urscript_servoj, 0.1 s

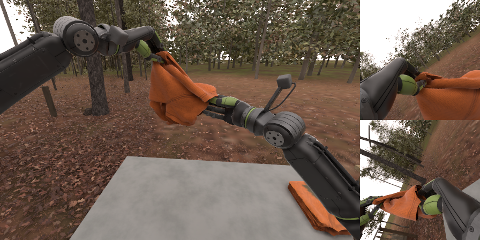R joints 68 30 -38 102 51 -42 120, 587 -24 503, 20 96 17, 97 -18 -15, 0, tips 17 52 119, 23 61 127, 4 53 124, -13 50 122, -27 51 109. L joints 120 40 -81 78 91 -35 15, 620 111 614, 63 -44 -64, -52 36 -77, 0, tips 22 -44 123, 22 -60 128, 1 -50 126, -13 -47 122, -28 -49 109. Torso joints 394. Base. Head 5 22. Camera 116 9 620, 92 8 -38, 9 -100 0
servoj([1.1802, 0.5221, -0.6588, 1.7865, 0.8875, -0.7317, 2.1028]) # right
rq_move(255) # right
set_thumb([0.017, 0.052, 0.119]) # right
set_index([0.023, 0.061, 0.127]) # right
set_middle([0.004, 0.053, 0.124]) # right
set_ring([-0.013, 0.050, 0.122]) # right
set_little([-0.027, 0.051, 0.109]) # right
servoj([2.0894, 0.7016, -1.4144, 1.3637, 1.5926, -0.6112, 0.2637]) # left
rq_move(255) # left
set_thumb([0.022, -0.044, 0.123]) # left
set_index([0.022, -0.060, 0.128]) # left
set_middle([0.001, -0.050, 0.126]) # left
set_ring([-0.013, -0.047, 0.122]) # left
set_little([-0.028, -0.049, 0.109]) # left
set_torso([0.394])
set_base([0.000, 0.000, 0.0000])
set_head([0.0879, 0.3853])

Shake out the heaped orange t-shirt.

servoj([1.2161, 0.5382, -0.6871, 1.7837, 0.8732, -0.7390, 2.0552]) # right
set_thumb([0.021, 0.079, 0.101]) # right
set_index([0.019, 0.031, 0.113]) # right
set_middle([0.004, 0.043, 0.119]) # right
servoj([2.0923, 0.7059, -1.4177, 1.3629, 1.5988, -0.6373, 0.2572]) # left
set_thumb([0.022, -0.081, 0.099]) # left
set_index([0.019, -0.025, 0.112]) # left
set_middle([0.005, -0.038, 0.119]) # left
set_base([0.000, 0.000, 0.0001])
set_head([0.0873, 0.3878])
